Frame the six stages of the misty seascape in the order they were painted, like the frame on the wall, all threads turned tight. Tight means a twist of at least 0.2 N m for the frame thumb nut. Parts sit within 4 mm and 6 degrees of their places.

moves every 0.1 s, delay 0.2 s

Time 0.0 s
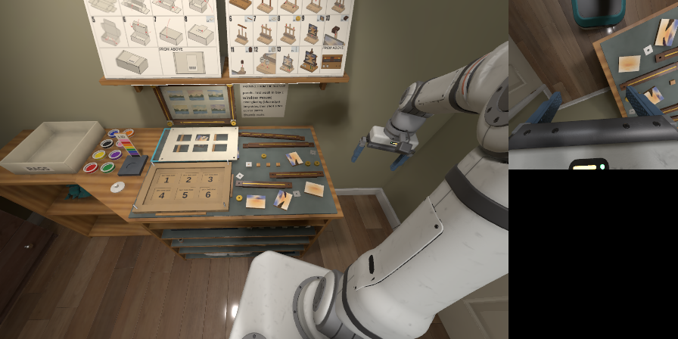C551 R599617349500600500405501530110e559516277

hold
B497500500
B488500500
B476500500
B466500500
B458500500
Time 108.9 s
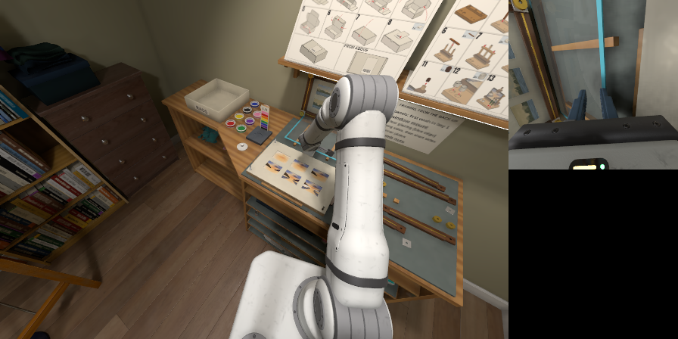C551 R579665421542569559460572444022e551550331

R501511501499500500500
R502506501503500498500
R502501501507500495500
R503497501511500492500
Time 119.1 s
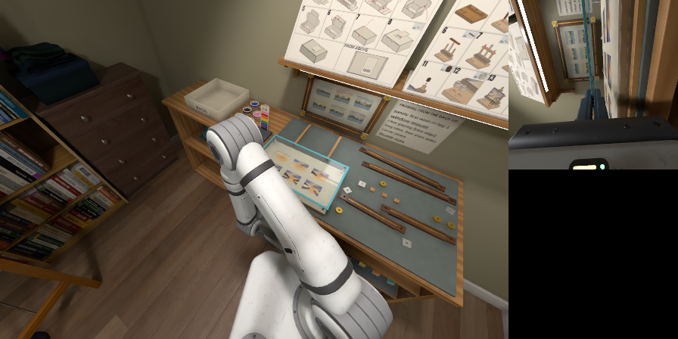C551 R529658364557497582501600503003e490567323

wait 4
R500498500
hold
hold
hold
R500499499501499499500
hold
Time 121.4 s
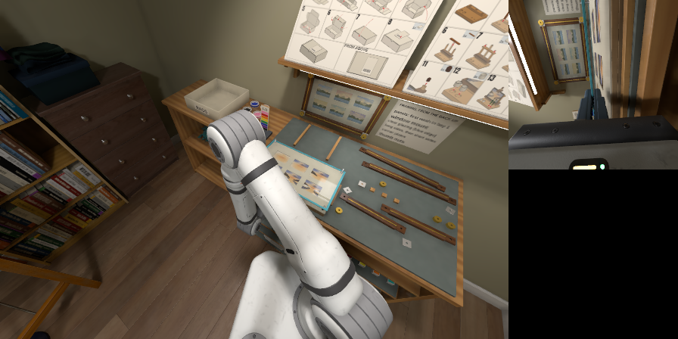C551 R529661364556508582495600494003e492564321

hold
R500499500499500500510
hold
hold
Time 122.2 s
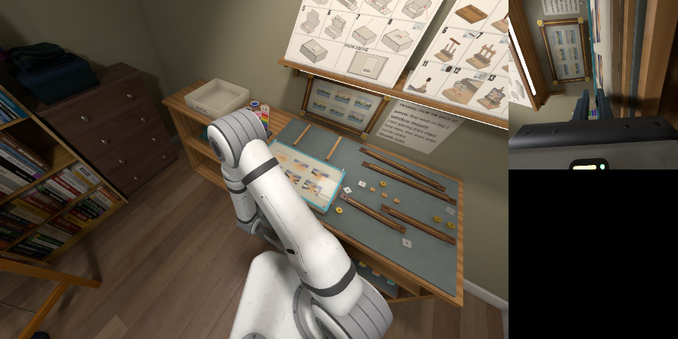C551 R529661364557509582494600493013e492563321

R499501497486501510500
R497501496484500511500
R496501495484500511500
R496501495486500510500
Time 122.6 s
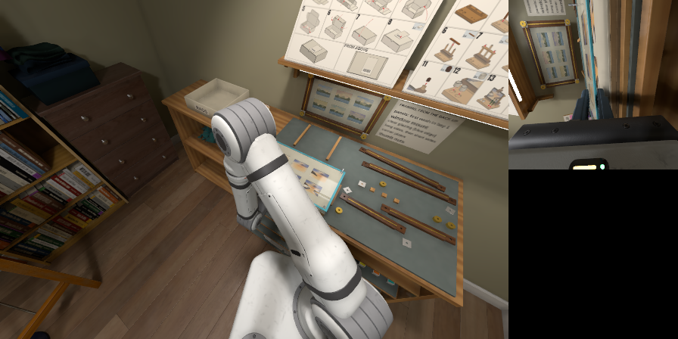C551 R529662364555526579484596479013e497554317

R496502495490500508500
R497502495494500504500
R497504495497500502500
R497506496
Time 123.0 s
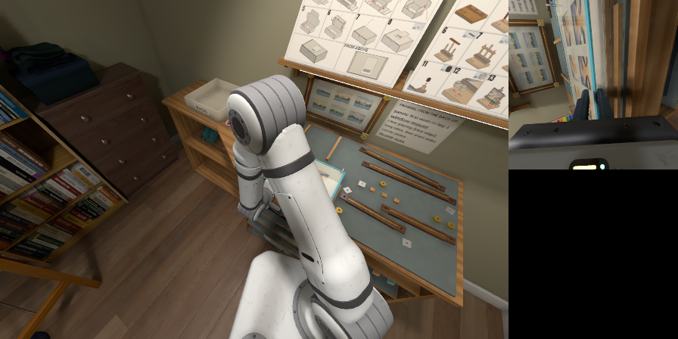C551 R527663362550549571471587460013e505542310

R497505495
R496501494
R495495493499505501500
R496490493496510503500
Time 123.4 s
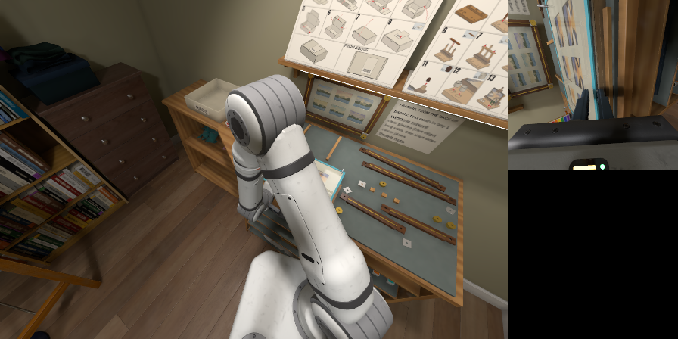C551 R526665360549552570469585458013e504542310

R498484495492513507500
R501480498488515511531
R506479503485516513500
R513482507483514513500
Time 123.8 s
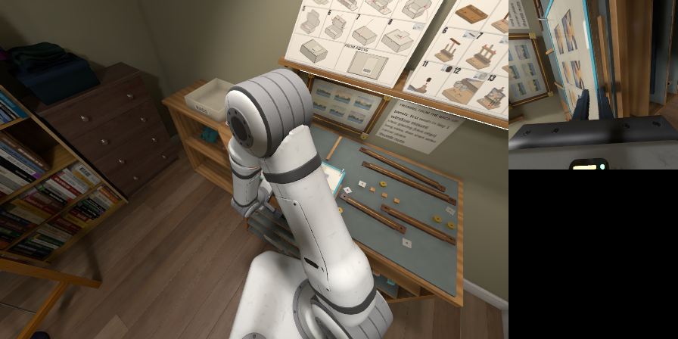C551 R525661357554559560460581457013e507536304

R528492510480511507500
R544502510477509501500
R553509509477506500500
R558509507480503503500
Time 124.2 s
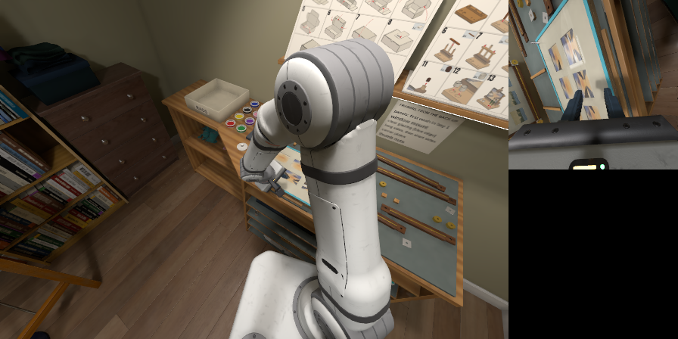C551 R532654360553579530438560450040e522527300

R560508505483501506500
R559507505486500507500
R558507506489500508500
R558507506491499509500
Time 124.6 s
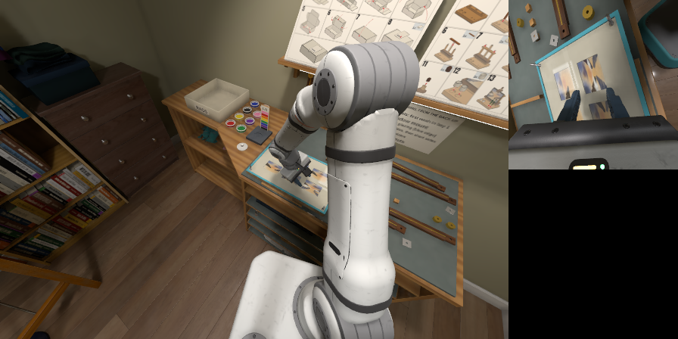C551 R557658363550587501432539438044e536531310

R558506506493498509500
R558506506495498509500
R559505507496497509500
R559505507498496509500
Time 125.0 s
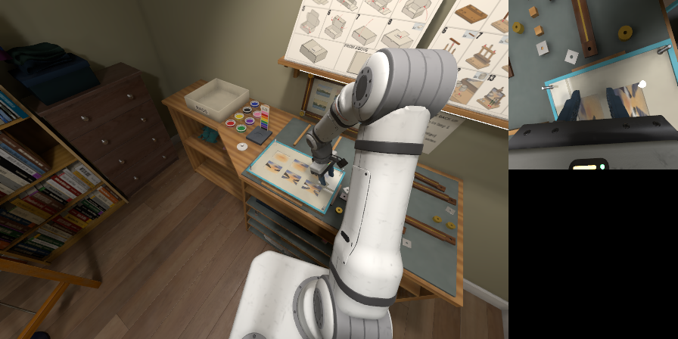C551 R582661365537592488428520433044e554534315

R559504507499496508500
R559503506500497508500
R559503506501496508500
R559503505502496508500
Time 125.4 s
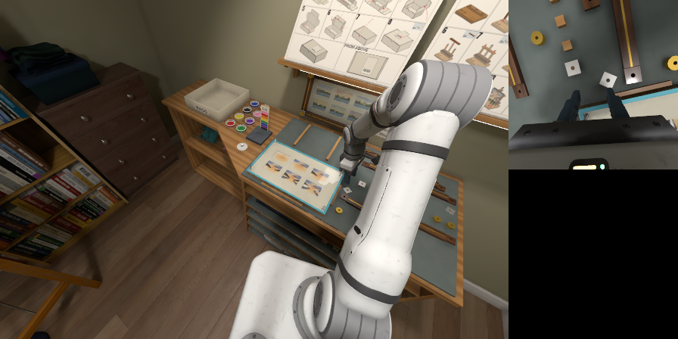C551 R608663368524596485430507429044e571540317

R559503504503495507500
R559502504504495506500
R560502502504495505500
R560501501505495505500
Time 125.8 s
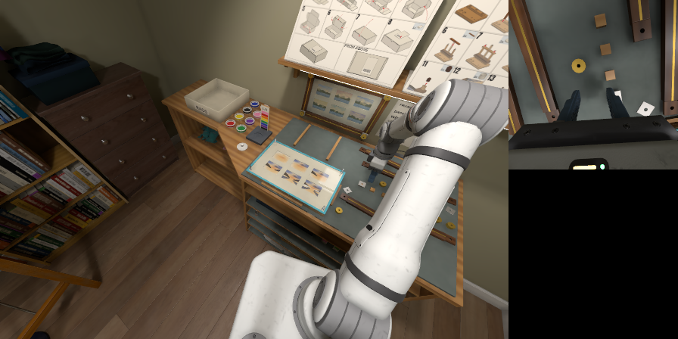C551 R635664370513599488433500425044e588548317

R557501500506495505500
R552501499506495504500
R539500499504496502500
R525500500503498501500
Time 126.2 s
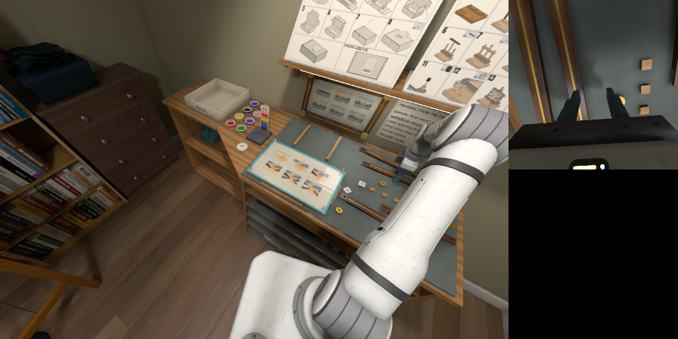C551 R660665370504600496439499421044e604558315

R511500500
R503500500
R500499500500500500500
hold
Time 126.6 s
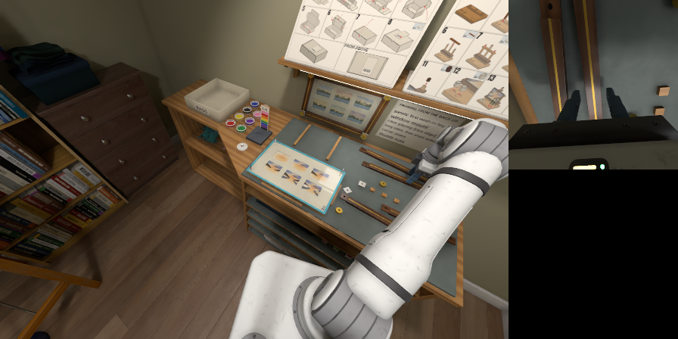C551 R673665370501600501442502418044e611565313

hold
R499500500
hold
hold
R499500501
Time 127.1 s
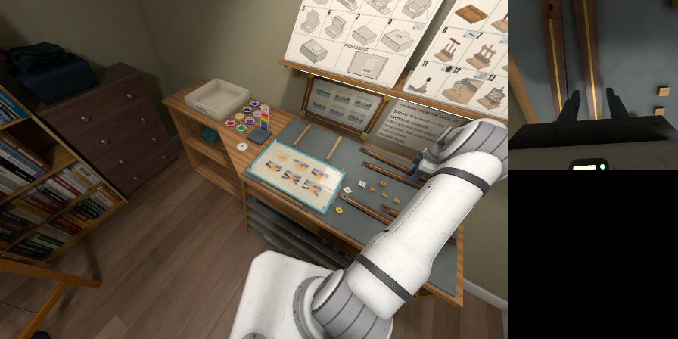C551 R673665370501600501442502418044e611565313

hold
hold
hold
R500506499499500500500
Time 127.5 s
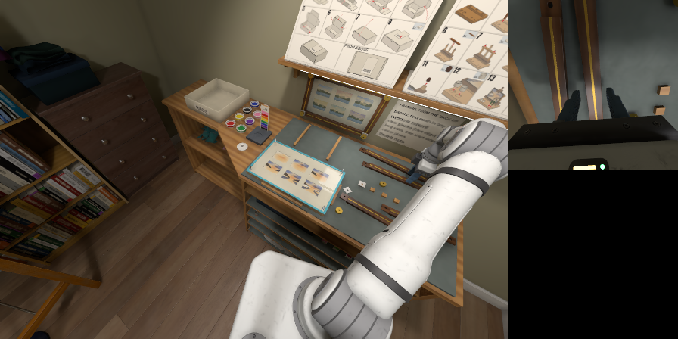C551 R672665370501600501442502418044e611565313

R500513499499500501500
R500516500499500501500
R501514500
R500507500
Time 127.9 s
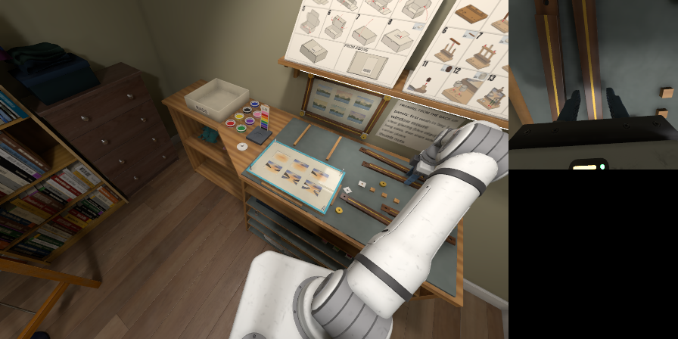C551 R672669370500600500442500418044e612567314

hold
R500500500
R500500500500500500477
hold
hold
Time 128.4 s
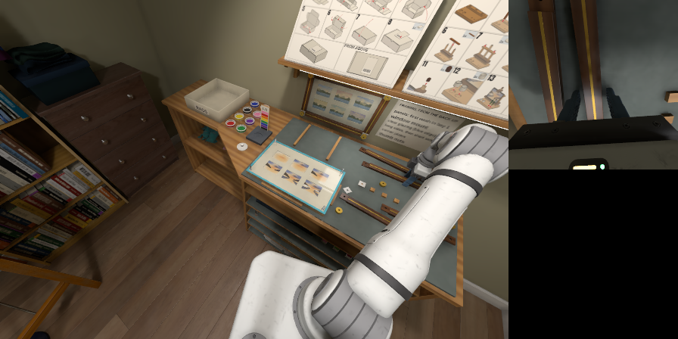C551 R672672370501600499442500418044e612569315

hold
hold
hold
hold
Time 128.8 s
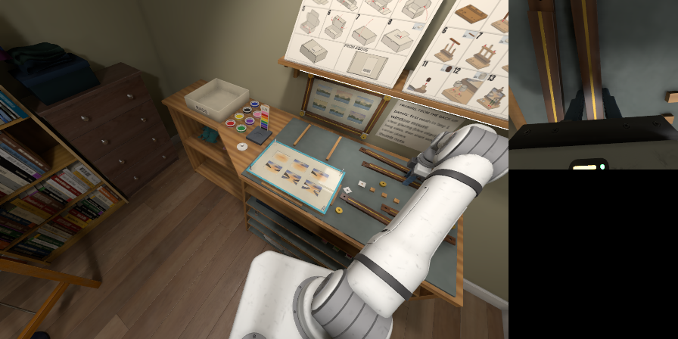C551 R672672370500600499442500418029e612569315

hold
hold
hold
R501499500
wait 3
R499490500
R495480501501500499500
R478476506
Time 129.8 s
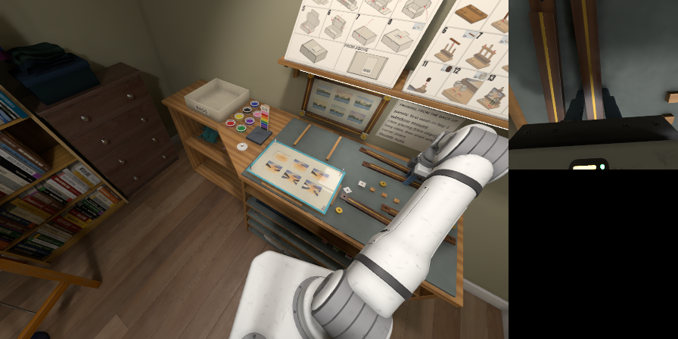C551 R673672370500600499442500418029e613570315

R459477512
R446483517
R440490518
R437494518500500501500
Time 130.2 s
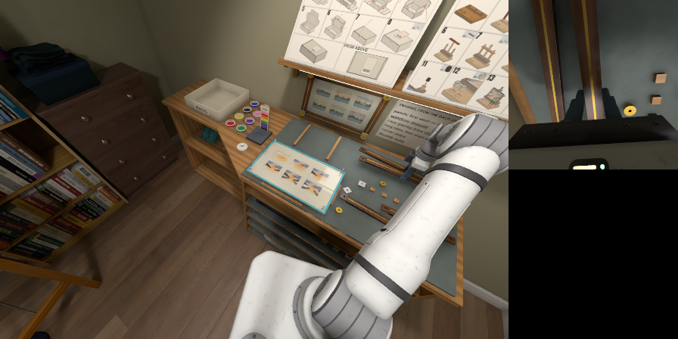C551 R663663373502600500442501418029e606560314

R437494519
R438493519499500501500
R438493519
R437494519
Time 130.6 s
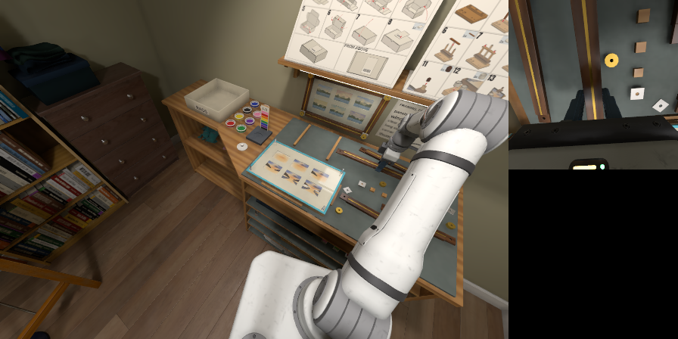C551 R636660381502600500442501418029e591550317

R437494519
R438493519
R438494519
R438494519500500501500
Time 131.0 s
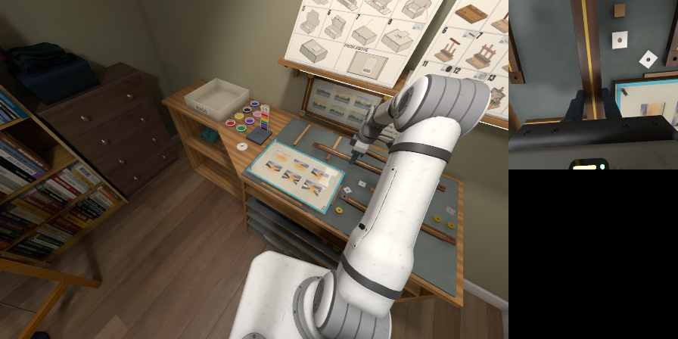C551 R609657390501600500442500418029e577546321

R438494519
R440494518
R445496516
R463505511
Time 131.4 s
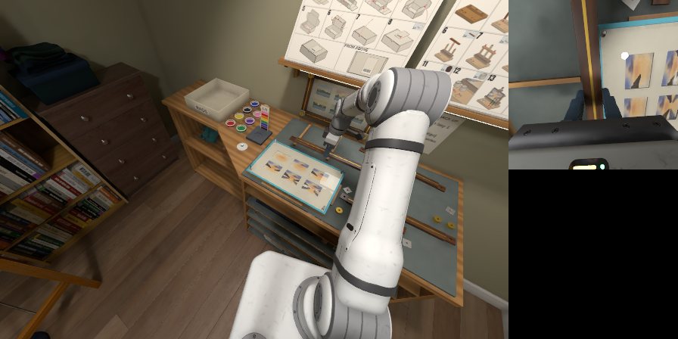C551 R582655399501600499442500419029e563544324

R483513505
R496510502
R499503500
hold
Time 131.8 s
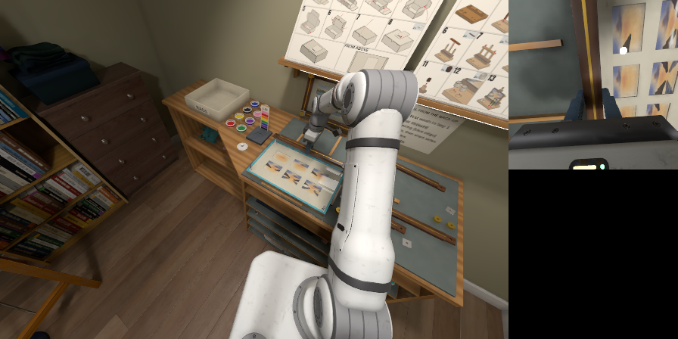C551 R565657404501600499442500418029e555546327

hold
R501502500
R501504500
R501505500
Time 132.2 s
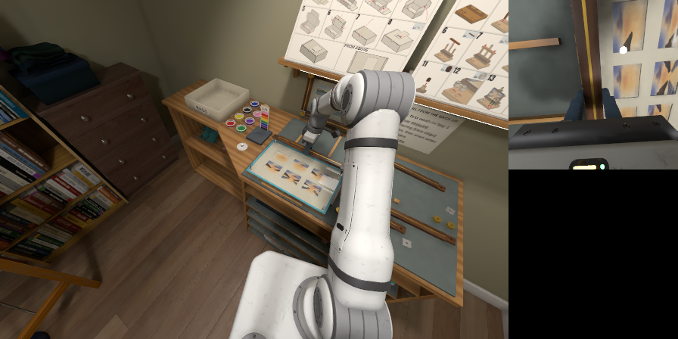C551 R565658404501600500442500418029e555547328

R500506500
R500509500
R500512500
R501513501
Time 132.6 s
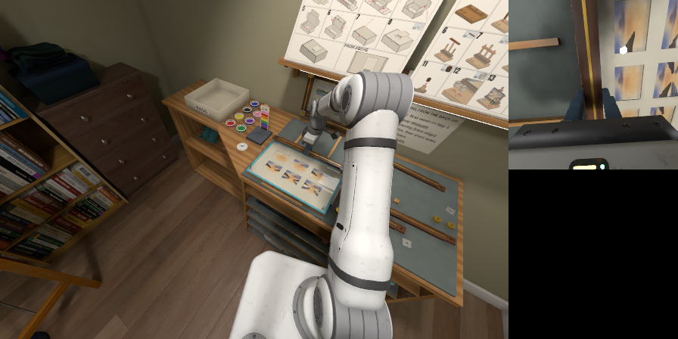C551 R565660404501600500442500418029e555548329

R500510501
R500505501
hold
R501500500
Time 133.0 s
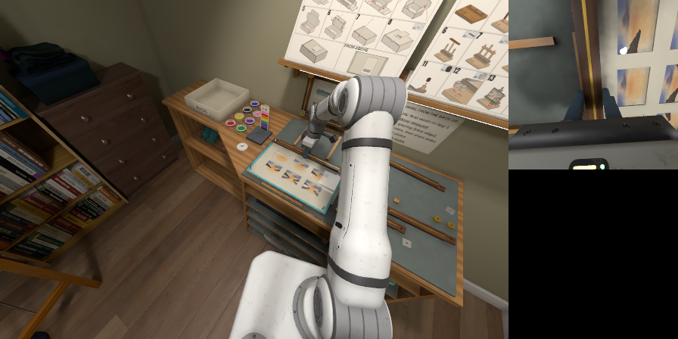C551 R565665404500600499442500418029e556550331

hold
R501500500500500500510
R500500501500500500506
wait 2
R500498499
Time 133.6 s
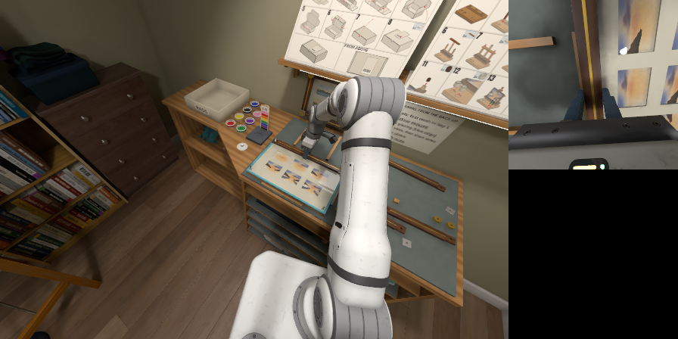C551 R565666404501600499442500418033e556551331

R501490499
R504482499501500500509
R522480498501503501500
R541482496501508502500
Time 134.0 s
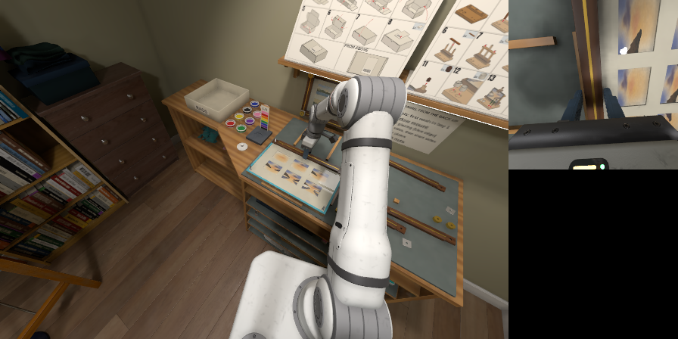C551 R565664404501600499442500418035e556550330

R555490494502517503500
R561497493504526504500
R563501493506531504500
R564502493506532504500
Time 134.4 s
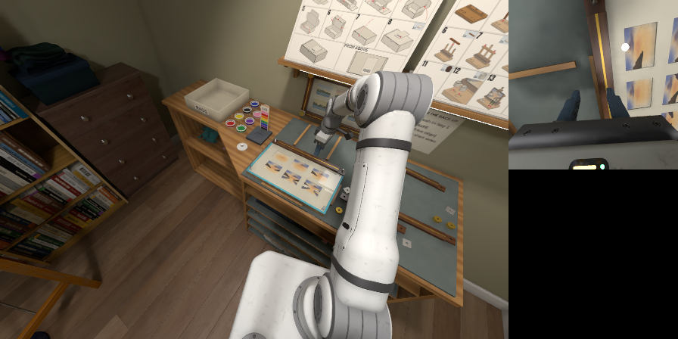C551 R580657402498600502432500427044e564547326

R563501493506532503500
R564501494507532502500
R565501493508533501500
R565501493508534500500
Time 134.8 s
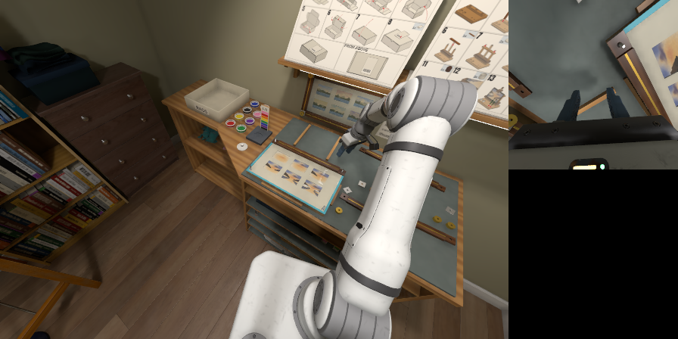C551 R608657399495599513406500467044e579548322

R565501493507533499500
R566501494507533498500
R567502494507534497500
R566501493507533496500
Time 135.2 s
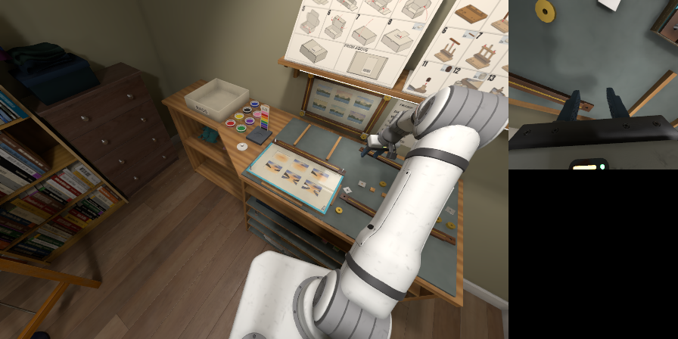C551 R637658396504597524401500517044e591551318

R564502493505527496500
R558503494504519497500
R538510497502510498500
R516514499
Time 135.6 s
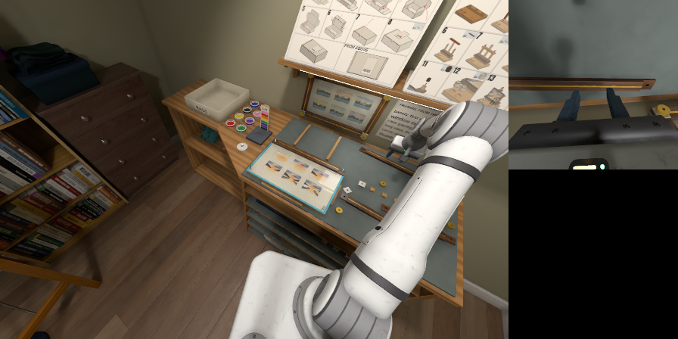C551 R666659393521594528420500560044e601557316

R503510500
hold
hold
hold
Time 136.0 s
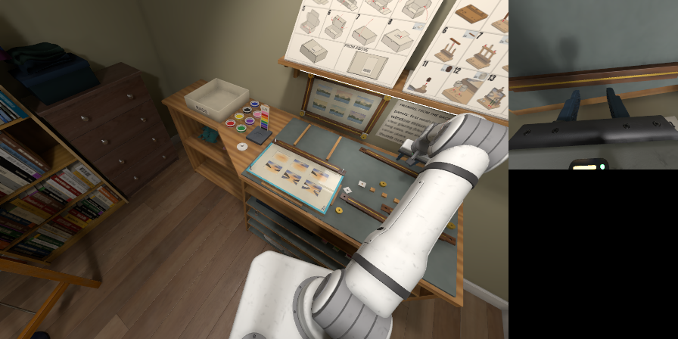C551 R676663392525593527426500567044e606564317

hold
R500500500
R500502500
R500507500
R500510501
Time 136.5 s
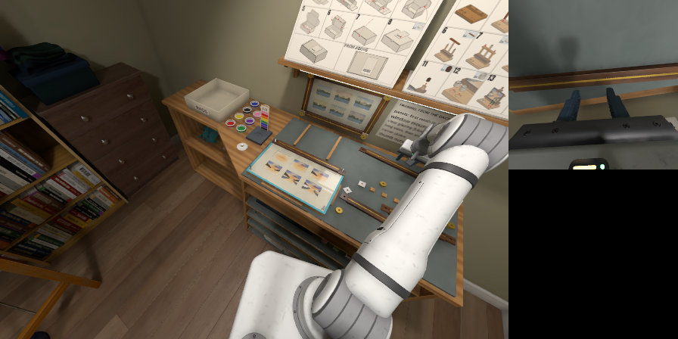C551 R676663392525593527426500567044e606564317

R500510501
R499509500
R499507499
R500504500
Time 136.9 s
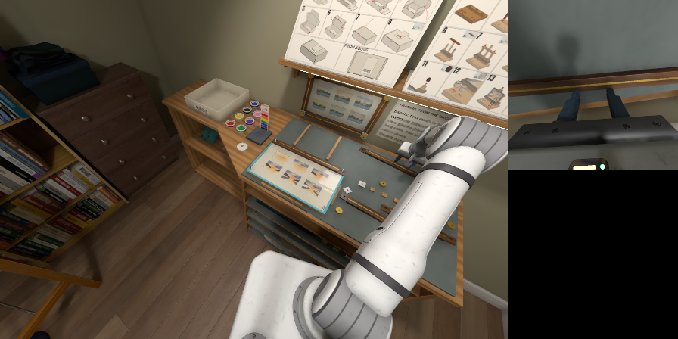C551 R676667392525593527426500567044e607566318

hold
R501502498
R503502494
R505502490
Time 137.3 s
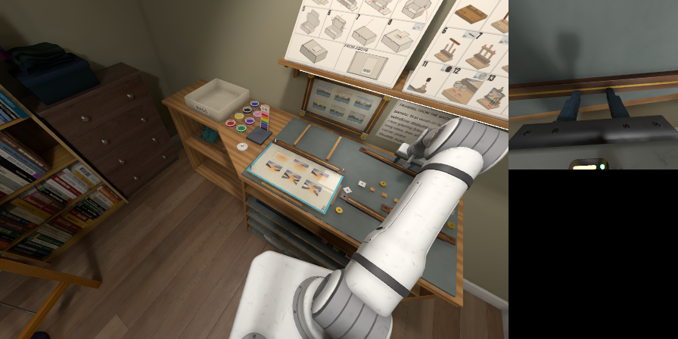C551 R676669392525593527426500567044e607567318

R505502488
R504502491
R502502495
R501499499
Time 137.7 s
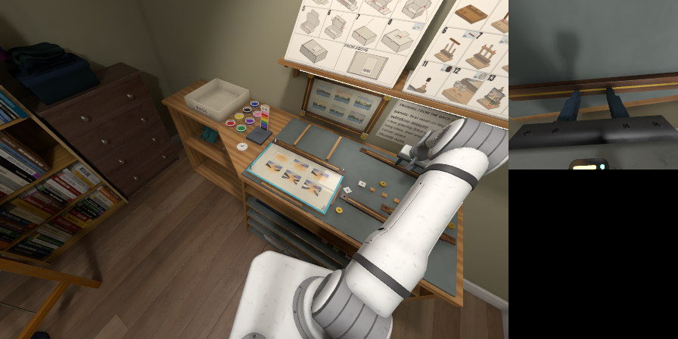C551 R678669389525593528426500567044e608566316

R500494500
R500488501
R499485501
R499489501
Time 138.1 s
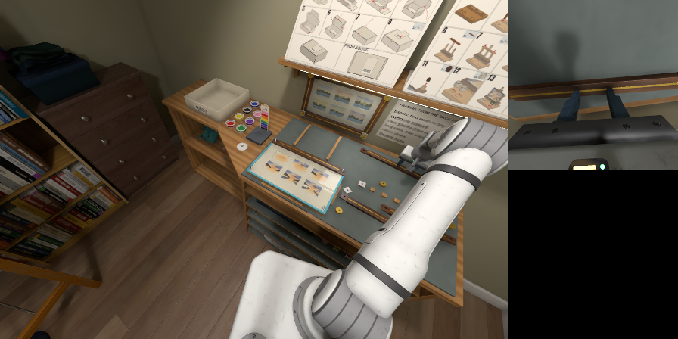C551 R678668388525593527426500567044e608565316

hold
R500499501
hold
hold
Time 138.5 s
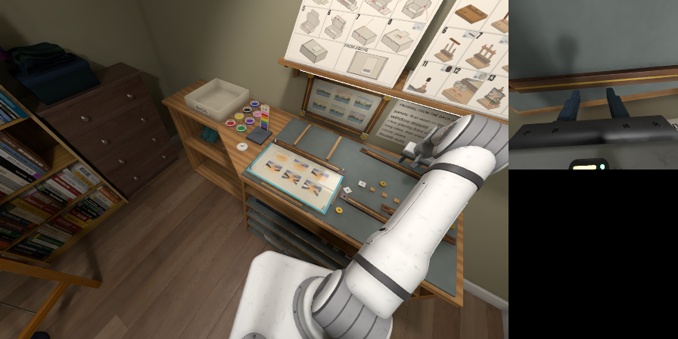C551 R678664388525593527426500567044e607563315

R496499493500501500500
R490499485499503501500
R482497473497511503500
R475496462495521506500
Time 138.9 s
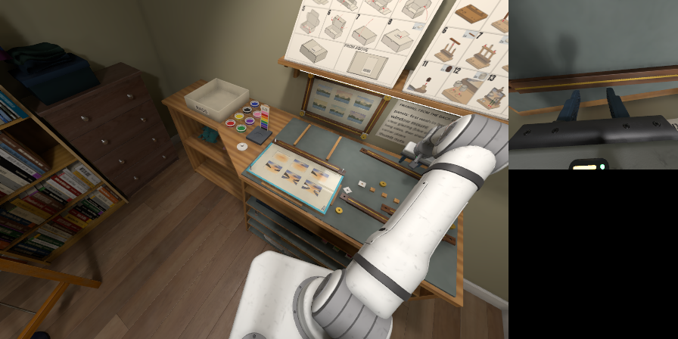C551 R677664388525593527426500567044e607562314

R469495454493530511500
R467496449493537514500
R468497448494540516500
R472497455496540517500
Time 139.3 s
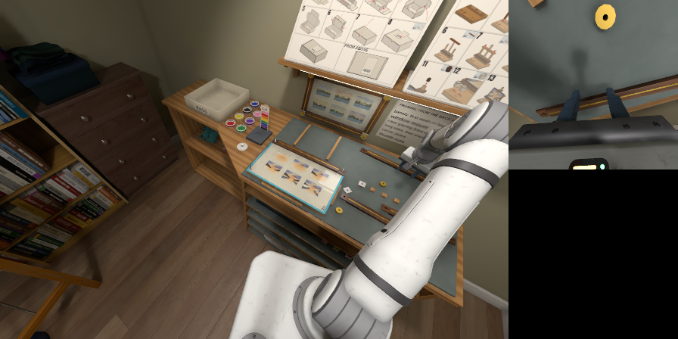C551 R667662372522597514449499586044e602552310

R496500490499539517500
R521505527501538516500
R534509545503537516500
R535508546505536515500
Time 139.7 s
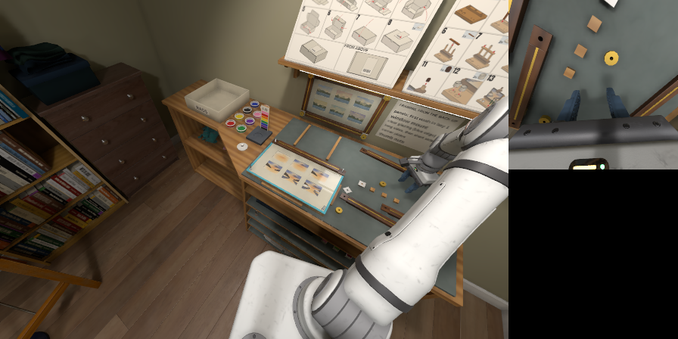C551 R658661358503600502506498600044e603548306

R532505543507532512500
R529506541507525508500
R522504530504514505500
R514502518502506502500
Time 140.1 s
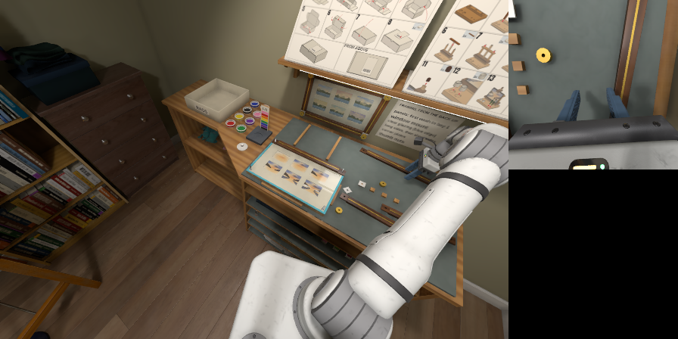C551 R672664376484598512556499583044e616573313

R508501509
hold
hold
hold
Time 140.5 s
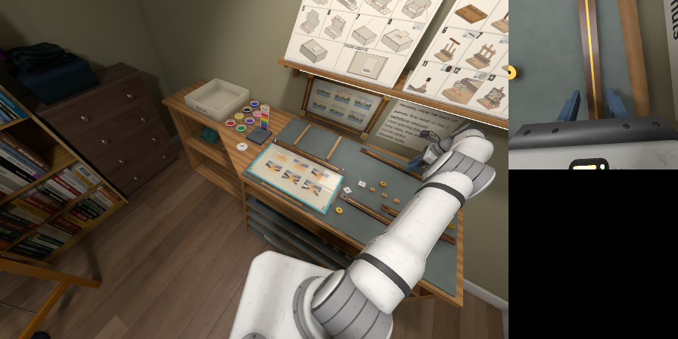C551 R679665385482597517567499574044e621589316

R500505500
R500511500
R500514500499500501500
R500512500
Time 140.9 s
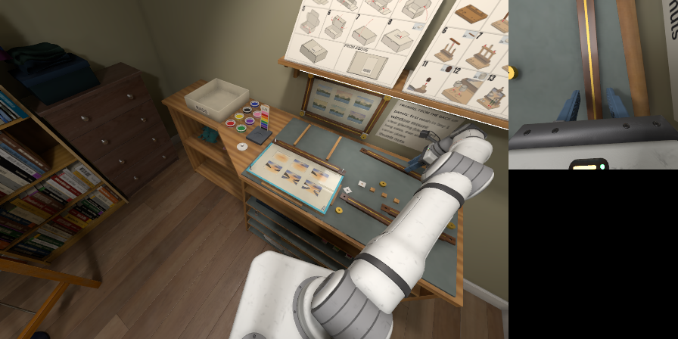C551 R679666386482597518567499574044e621590316

R500507500
hold
hold
R500500499500500500477
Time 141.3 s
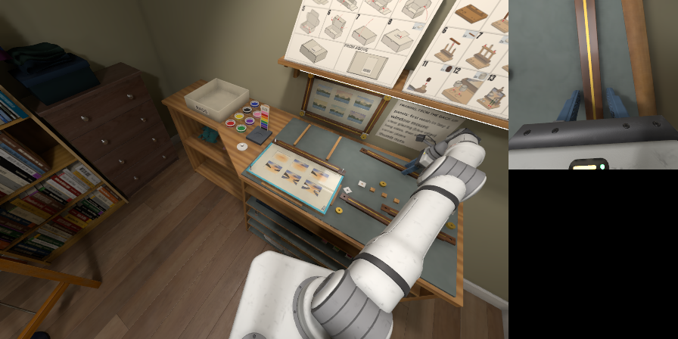C551 R679671386481597517567500574044e621594317

hold
hold
hold
hold
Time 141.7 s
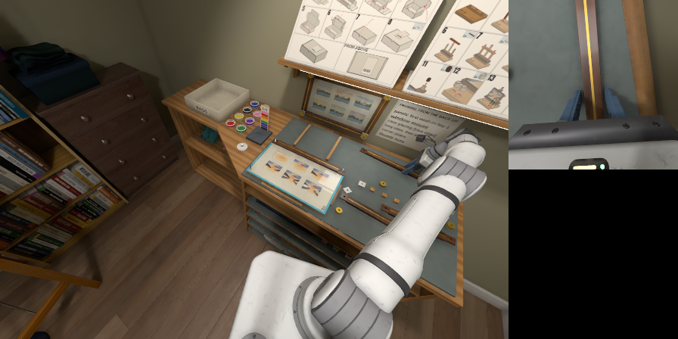C551 R679671386481597517567500574034e621594317

hold
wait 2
R499491500
R496483500501500499500
R481481496
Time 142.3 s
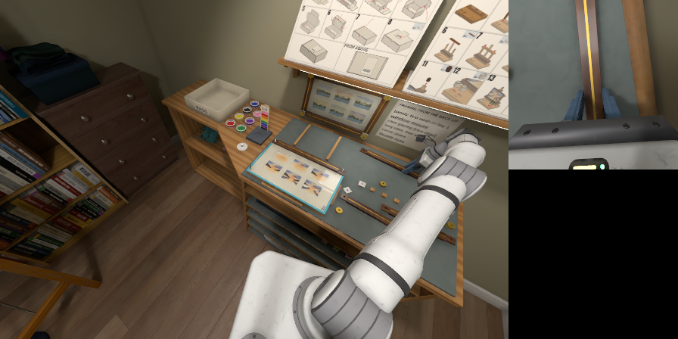C551 R679671385481597517567500574029e621594317

R465484492
R452485490500499500500
R444488488
R441490486500499501500
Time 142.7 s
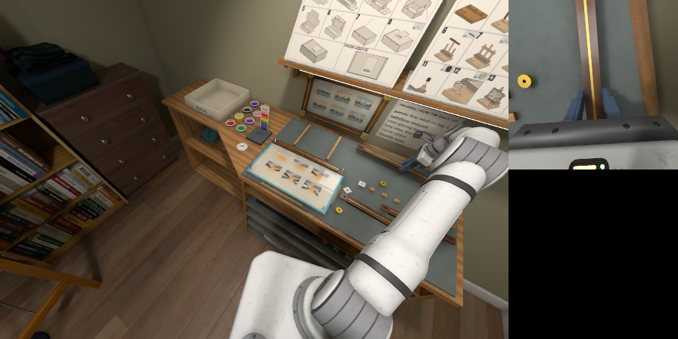C551 R669664384482597518567498574029e616577315

R440490486499498501500
R440490486499498501500
R440490487499498501500
R440490487499498501500
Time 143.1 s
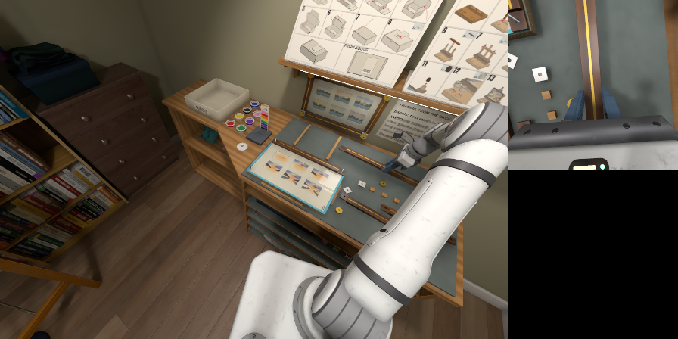C551 R643659378482597518565498576029e602554312

R440491487499498502500
R440492487499498501500
R441493487500498501500
R440495487500498501500
